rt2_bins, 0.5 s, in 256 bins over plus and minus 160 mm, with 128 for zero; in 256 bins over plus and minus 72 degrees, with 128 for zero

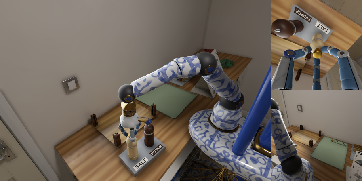R 346 466 204, 2 0 -100, 8 100 0, 34, tips 0 -25 147, 21 13 146, -22 12 147. Base. Camera -47 794 812, 59 -58 -56, -72 -69 -6

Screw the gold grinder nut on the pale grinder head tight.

0 127 128 128 127 129 234 195 128 128 128 128 128 128 128 128 128 128 128 128
